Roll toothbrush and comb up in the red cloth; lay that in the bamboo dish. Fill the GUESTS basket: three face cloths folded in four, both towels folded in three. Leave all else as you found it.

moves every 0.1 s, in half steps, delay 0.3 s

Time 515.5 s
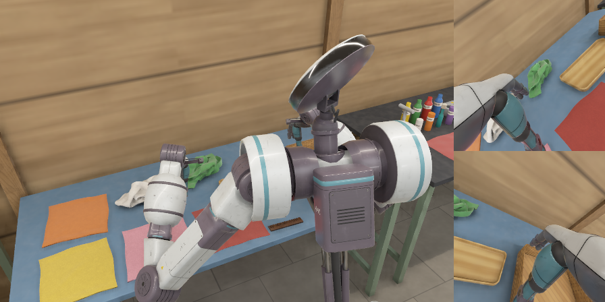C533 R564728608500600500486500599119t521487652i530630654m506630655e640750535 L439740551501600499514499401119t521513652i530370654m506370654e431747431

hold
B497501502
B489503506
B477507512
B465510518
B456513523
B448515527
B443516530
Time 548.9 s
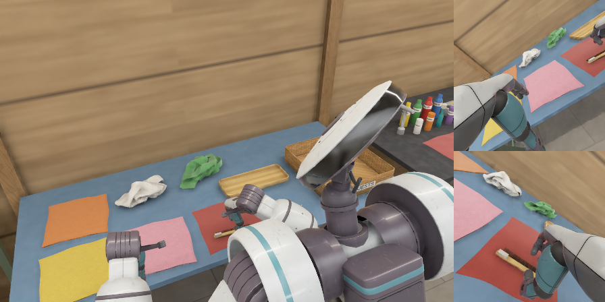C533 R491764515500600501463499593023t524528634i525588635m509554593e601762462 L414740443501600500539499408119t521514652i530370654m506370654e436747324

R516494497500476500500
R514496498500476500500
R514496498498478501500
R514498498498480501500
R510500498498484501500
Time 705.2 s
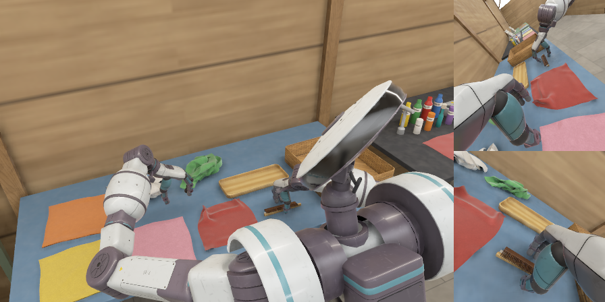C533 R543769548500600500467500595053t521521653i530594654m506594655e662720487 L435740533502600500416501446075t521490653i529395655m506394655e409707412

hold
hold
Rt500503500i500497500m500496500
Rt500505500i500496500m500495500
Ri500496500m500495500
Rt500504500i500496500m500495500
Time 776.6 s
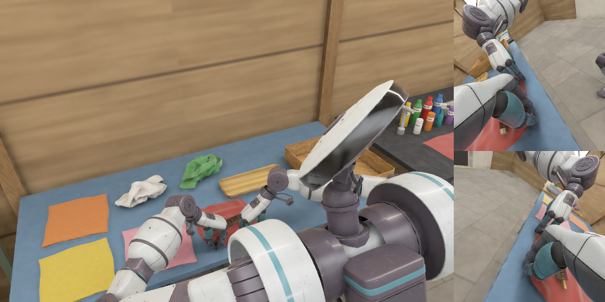C533 R510772511501600500406501465000t522549654i530564655m506564655e642715501 L473773497499600500408498461000t522455655i530434656m505437656e410724385

Rt503533485i498477490m501489494
Rt504537482i498475488m501488493
Rt504535483m501489494
hold
hold
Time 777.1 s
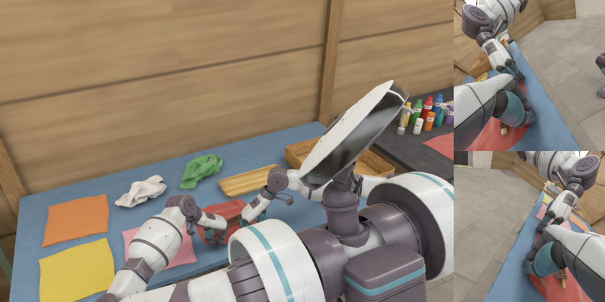C533 R510772511501600501407501465000t522551654i531563655m506561654e642715501 L473773497499600500408499461000t519450654i528440654m504439655e410724385

hold
R499506503497500499500 L499504503497500499500
R498500505495500498500 L498500505495500498500
R495494509493500499500 L496494506494500496500
R495486509493500499500 L496488506493500494500
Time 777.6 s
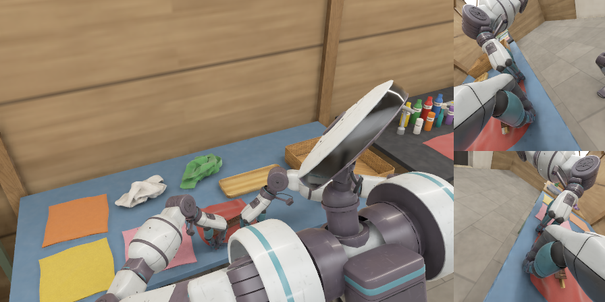C533 R510772511502600500407502465000t521552653i530563655m506561654e642715501 L473773497499600499408499461000t520449654i529439654m504439655e410724385

R496480506490500498500 L498484505491500495500
R496480506489500496500 L500482504491500495500
R497484508492500497500 L498486505491500495500
R499488507492500497500 L496488506491500495500
R498492505493500499500 L498490505494500496500
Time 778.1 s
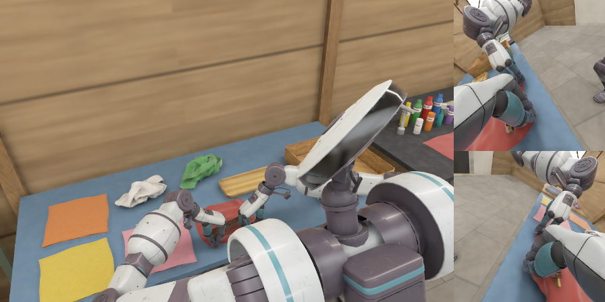C533 R509769513504600493406501465000t521552653i530563655m506561654e640714502 L473770498503600493408500461000t520449654i529439654m504439655e410723389

R497494503496500500500 L499494503495500498500
R498496501497500499500 L500498500
R500498500
hold
hold
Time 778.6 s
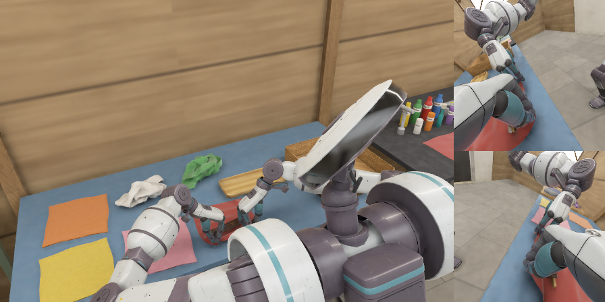C533 R508766514505599487407500464000t521552653i530563655m506561654e637713504 L472767499506599487408500461000t520449654i529439654m504439655e411722393

hold
hold
hold
Rt505534484
hold
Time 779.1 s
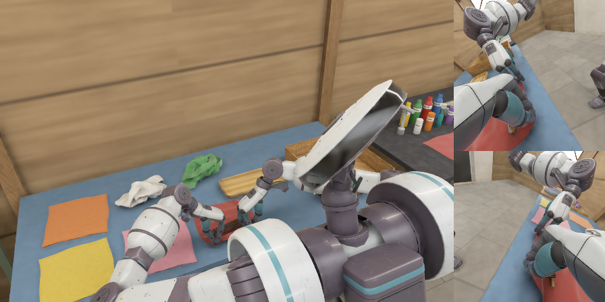C533 R509766514505599487407500464000t521552653i530563655m506561654e637713504 L472767499506599487408500461000t520449654i529439654m504439655e411722393

hold
hold
hold
hold
hold
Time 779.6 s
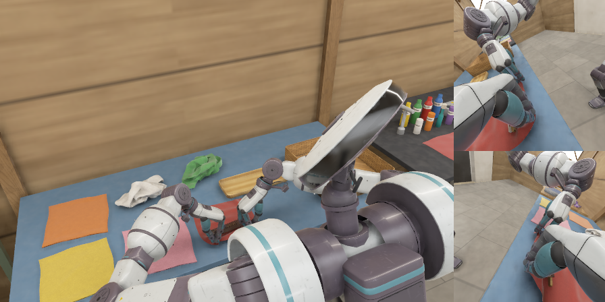C533 R509766514505599487407500464000t521552653i530563655m506561654e637713504 L472767499506599487408500461000t520449654i529439654m504439655e411722393

hold
hold
hold
hold
hold
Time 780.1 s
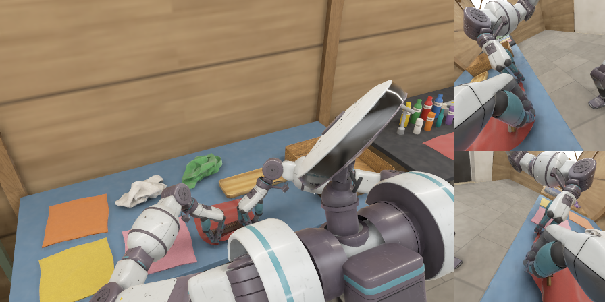C533 R509766514505599487407500464000t521552653i530563655m506560654e637713504 L472767499506599487408500461000t520449654i529439654m504439655e411722393

hold
hold
hold
hold
hold
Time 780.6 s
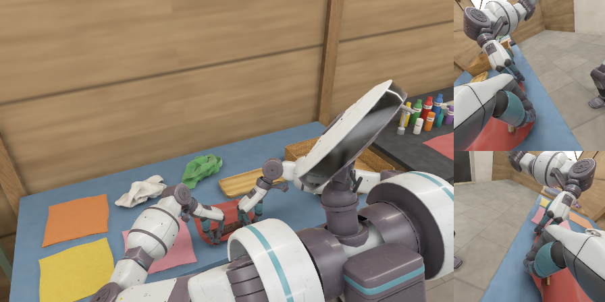C533 R509766514505599487407500464000t521552653i530563655m506560654e637713504 L472767499506599487408500461000t520449654i529439654m504439655e411722393

hold
hold
hold
hold
hold
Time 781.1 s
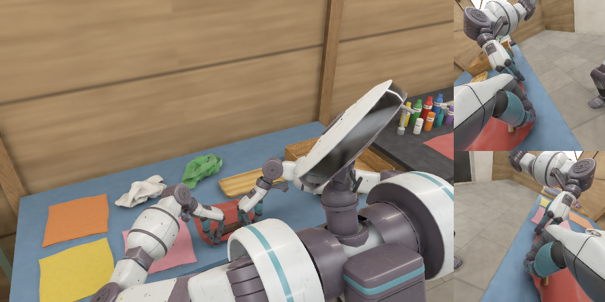C533 R509766514505599487407500464000t521552653i530563655m506560654e637713504 L472767499506599487408500461000t520449654i529439654m504439655e411722393

hold
hold
hold
hold
hold
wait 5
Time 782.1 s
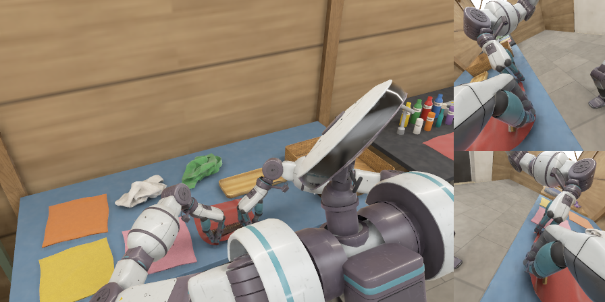C533 R509766514505599487407500464000t521552653i530563655m506560654e637713504 L472767499506599487408500461000t520449654i529439654m504439655e411722393

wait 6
R496496506499498498500 L498496505
R494492511497496499500 L496492511497498499500
R491488519495496498500 L494490516495498498500
R491488524495496498500 L495490518495498498500
R488488527493498499500 L494490520493498499500
R487490525492498497500 L492492521492498497500
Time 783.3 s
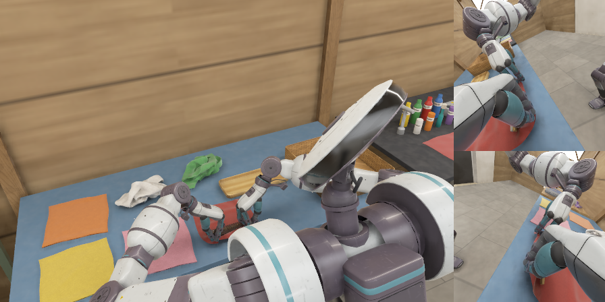C533 R508764515506599485407500463000t521552653i530563655m506560654e635713505 L472766500506599486408500460000t520449654i529439654m504439655e411722394

R488492527492498497500 L491492524492498497500
R487494530494498496500 L491494524493498499500
R487496530494498496500 L491496524495498498500
R487496530494498496500 L488496523495498498500
R487496530492498497500e468490512 L489498525493498499500
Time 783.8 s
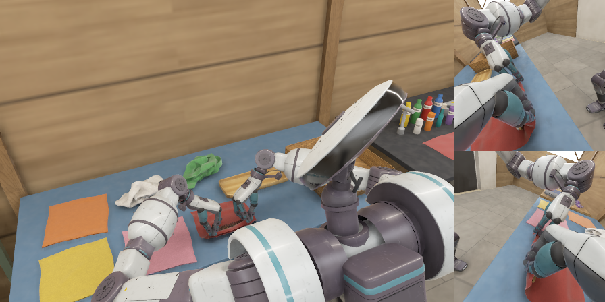C533 R505762523509597479408500461000t521552653i530563655m506560654e627712507 L470764506509597479409500459000t519449653i529438654m504439655e413721401

R487498530493498499500e468488512 L490500526492498497500
R487504530492498497500 L490502526492500497500
R487506530492500497500 L490504526490500498500
R488512527492500497500 L489510525490498498500
R491514528492498497500 L489512525493498499500
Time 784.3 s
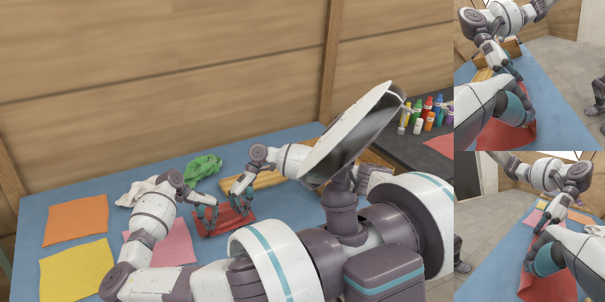C533 R501761530512595472409499459000t521553653i530563655m506560654e618710510 L467763513512595473410499457000t519449653i529438654m504439655e416720409

R490516526494498496500 L488514523493498499500
R489518525497498497500 L490514522495498498500
R489518520497498497500 L493516518496498500500
R494516516497498499500 L494516516t506465484
R496516511497498499500 L497514512498498501500
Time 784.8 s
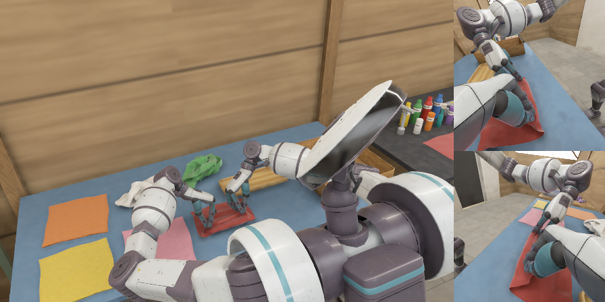C533 R498764538515592465409498458000t521553653i530563655m506560654e607710511 L464766519515593465410498456000t519449653i529438654m504439655e420719418

R497512508 L497510508
R497506503 L497506503
L498502501500500500500
hold
hold
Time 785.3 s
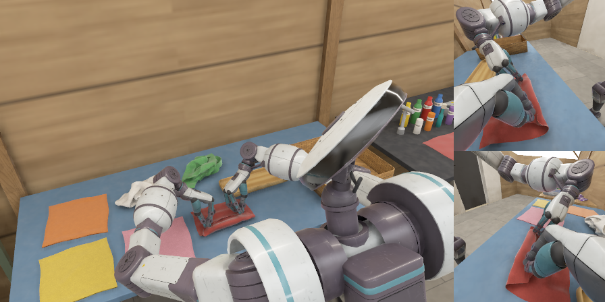C533 R497768541516591462410498457000t521553653i530563655m506560654e599710511 L463769522516592463411497455000t520448653i529438654m504439655e423719422

hold
L500502500
hold
hold
hold
hold
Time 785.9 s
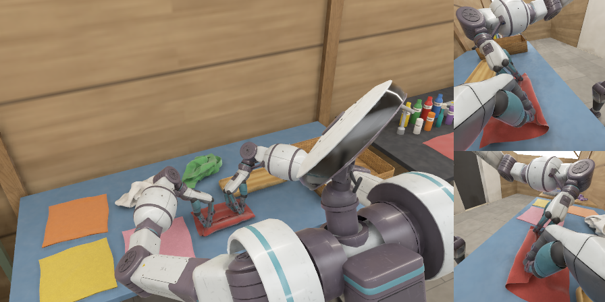C533 R497768541516591463410498457000t521553653i530563655m506560654e599710511 L463769522516592463411497455000t520448653i529438654m504439655e423719423

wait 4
R505500502t505532485i499477489m500491495 L495500498t506467485i500520490m503510494
R509500505t503514493i500495497m500504498 L489500496t504486493i500506496m502498497
R511500506t501486500i500517502m500521501 L489500494t502512499i501485501m500479500
R511500506t500471501i500527500m501526501 L489500494t501528500i501474500m500473501
R511500506t501469502i500525500m501522501 L489500496t502531501m501478500
R511500504t500479500i500517498m500517500 L489500496t500522501i500481500m501484500
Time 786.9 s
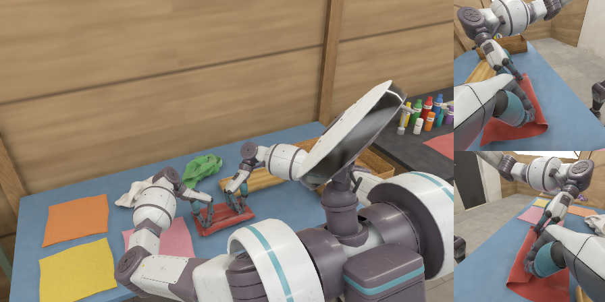C533 R498768542516591463410498457000t521553653i530564655m505561654e600710511 L462769522516592463411497455000t520447653i529436655m505438655e423719422

R511500504t500492499i500507499m500509500 L489500494t500508500e492492497
R511498504 L487500495i500496500
R511498504 L488498497m500499500
R511500504 L491500495
L495500498
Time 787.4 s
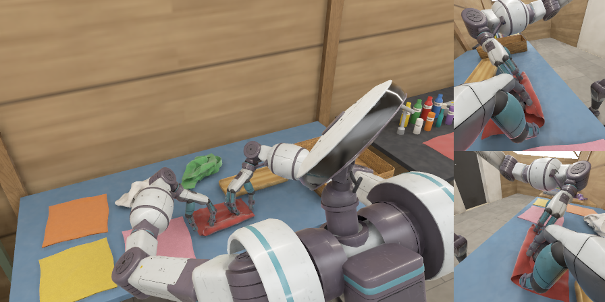C533 R501768543516591463410498457049t522523653i530592654m506592654e602710511 L459769520516592463411497455049t522477653i530408655m506408654e422718421

hold
R500500500 L500500500
hold
hold
R501496502503500501500 L498496501503500501500
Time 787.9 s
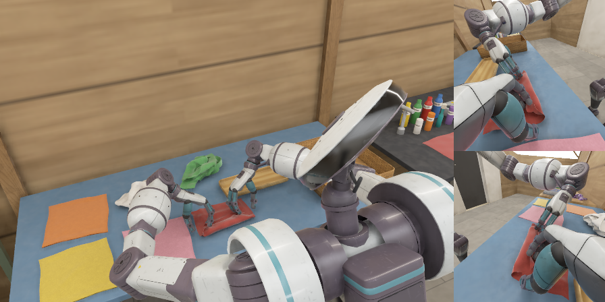C533 R503768544516591463410498457051t522522653i530593655m506593654e603710511 L457769520516592463411497455050t521477653i530407655m505407654e421718420

R502492504505500502500 L497490503504502500500
R500486504508502503500 L497486503507502501500
R499486503509502505500 L497484503508502503500
R499484503511502504500e524490505 L495484504511502504500
R500484504511502504500 L495482504511502504500
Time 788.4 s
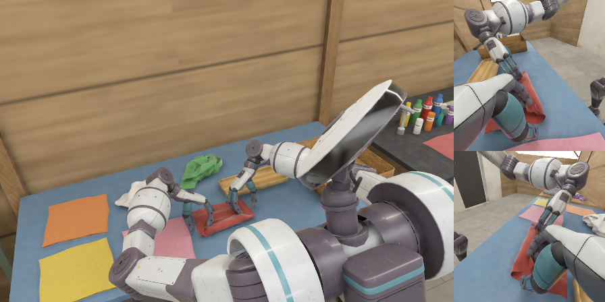C533 R503767544516592465410499457051t521522653i530593655m506593654e604709511 L456768520515592465410498455050t521477653i530407655m505407654e420717420

R501482506509502505500 L495484504508502503500
R500488504508502503500 L496486506508504503500
R502490504505502502500 L497490503507502501500
R501492502505502502500 L499492503504500500500
hold
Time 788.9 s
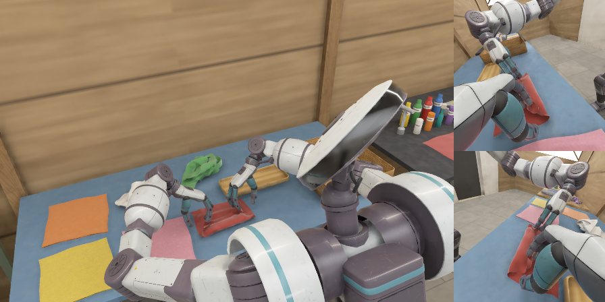C533 R502763546511596473409499458051t521522653i530593655m506593654e610707512 L455764521512595472410499457050t521477653i530407655m505407654e418716418

L498498501
hold
hold
Li500489500
Li500483500
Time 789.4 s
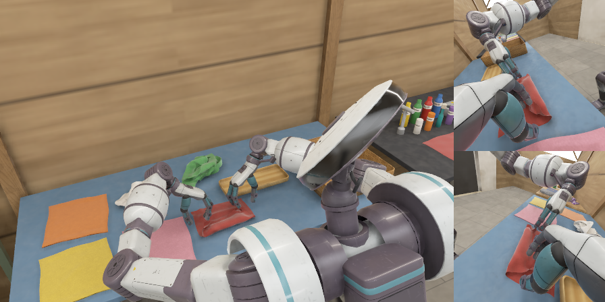C533 R503761546510597477409500459051t521522653i530593655m506593654e612707512 L455762522511596476409499458050t521477653i530407655m505407654e417716417

Li500483500
hold
hold
hold
hold
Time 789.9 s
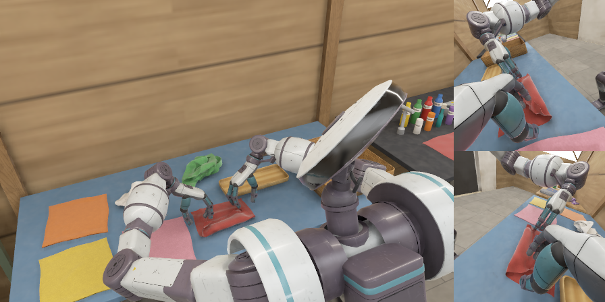C533 R503761546510597477409500459051t521522653i530593655m506593654e612707512 L454762522511596476409499458059t521477653i530390655m505407654e417716417

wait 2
R497498508503500501500t500501500 L500496509505502502500t500498500i500503500m500502500
R492494517508502503500t500505500i500497500m500499500 L498492521511502504500i500506500
R488494523513504505500t500502500i500499500 L497490532513502505500i500509500
R487496525516504506500t500503500i500498500 L495492539514502507500i500511500
R487498530516504506500t500507499i500495499m500497499 L495494544517502508500i500511500
R486500532516504506500t499500500i500499500m499500500 L494498546516502506500i500511500
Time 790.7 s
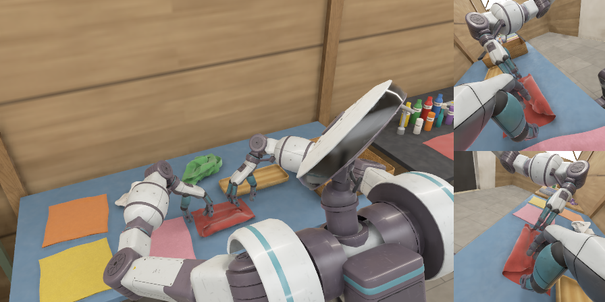C533 R501760549508598480408500460047t522525653i530592655m506593654e612706512 L454761525509598480409500459055t522476653i530392655m506408654e418715418

R484504533513502505500t500498500i500501500m500499500 L491506545514500507500t500498500i500501500m500502500
R483508531513502505500t500496501 L493510544514500507500t500489498i500503499m500504499e509494520
R484512529511502506500e492496501 L494516540511500506500t499500500i500503500m501500500e510496518
R491516524508502503500 L495518533510500502500t500498500i500506500m500501500e512500517
R493512518507500501500 L498518525507500501500t500506501i500502500m500498500
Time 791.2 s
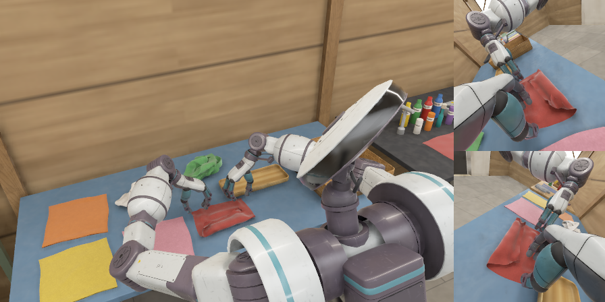C533 R497761558503600493407500463044t521526653i530590654m506592654e611706513 L452761538502600494408499460047t522475653i530405655m506409654e420714423

R494510511505500502500 L499514518505500502500
R496504506 L500506509m500498500
L498502501
hold
hold
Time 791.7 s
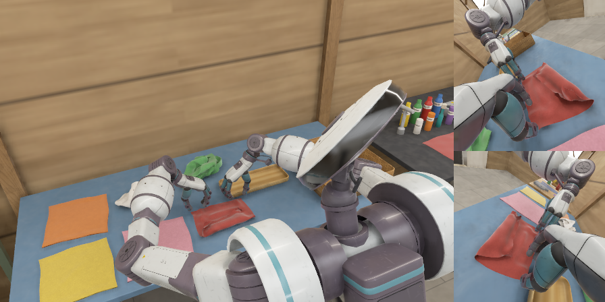C533 R494764564500600499407500464046t521525653i530591654m506591654e608706513 L451765546500600500408500460045t521475653i530409654m506409654e424714428

R500504500 L500504500
R500510500 L500510500
R500514500502500499500 L500516500499498503500
R501516502 L498518501
R500518500501500497500 L500518500
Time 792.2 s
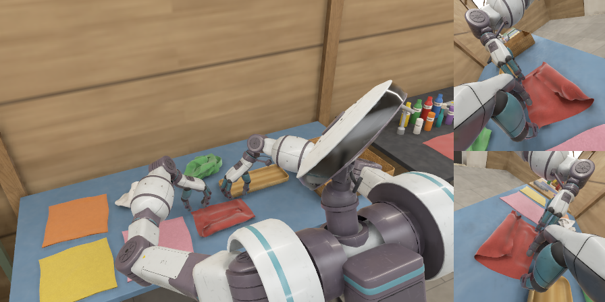C533 R494765563500600500407500464046t521525653i530591654m506591654e608706513 L451766546500600500408500460046t521475653i530409654m506409654e424714428

R500520500 L500518500
R500518500 L501518502498500501500
R501516502502500499500 L499516503
R501512502 L501510502
R502510499 L500508500
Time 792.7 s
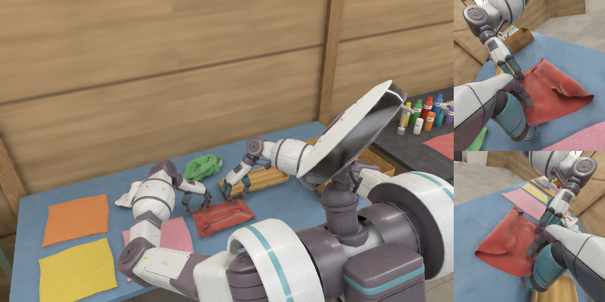C533 R494769564501600500407502464046t521525653i530591654m506591654e607708512 L451771546499600500409499459046t521475653i530409654m506409654e425715428

hold
hold
hold
R501500502499500498500
hold
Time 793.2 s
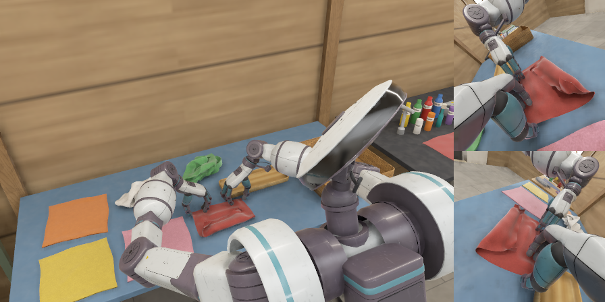C533 R495772564502600501407502464046t521525653i530591654m506591654e607709512 L451773546498600499409498459046t521475653i530409654m506409654e426716428

hold
R499502498
R499504498 L500504500
R500508500 L500508500
R500512500 L500510500
R500516500 L500512500
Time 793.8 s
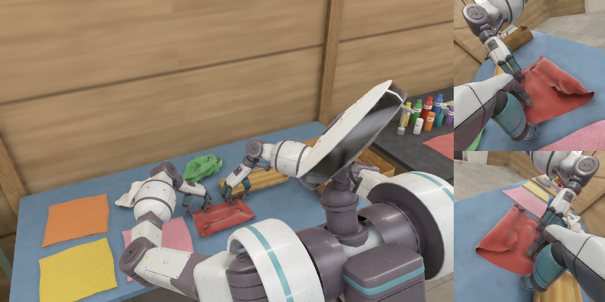C533 R495772564502600501407503464046t521525653i530591654m506591654e606709512 L451773546498600499409498459046t521475653i530409654m506409654e426716428

R501516502 Li500500501m500500501
Ri501502501 L498512501499500503500
R503514501 Li501499501
R501512502 L497512499
Ri501503502
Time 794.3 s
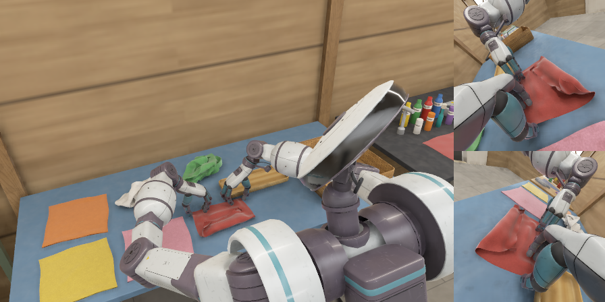C533 R494772564501600500407501464045t521525653i529590654m506591654e606709511 L451773546499600500409499459045t521475653i529410654m506409654e426716428

Lm500499500
Li500498500
Ri500504501
hold
Rt500504500i500495500m500497501 L501512502t500496500i500503500m500503500
R497514499t500506500i500493500m500496501 L503510503t500495500i500504500m500505500
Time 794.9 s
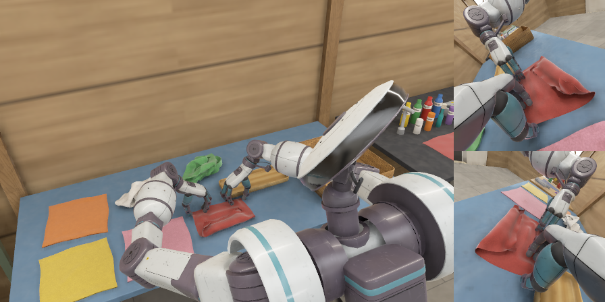C533 R494772564501600500407501464045t521525653i530589655m506591654e606709511 L451773546499600500409499459046t521475653i530409654m506409654e426716428

R495512498m500495500 L505510502t500495500
R497512499t500505500i500493500m500494500 L505510502t500496500i500503500m500504500
R497512499t500504500i500494500m500494500 L505512502t500496500i500503500m500504500
R495512498t500504500i500494500m500495500 L505512502t500496500i500503500m500504500
R495512498t500505500i500493500m500494500 L504510500t500496500m500504501
R496512500t500505500i500494500m500494500 L504510500t500496500i501502501m500504501
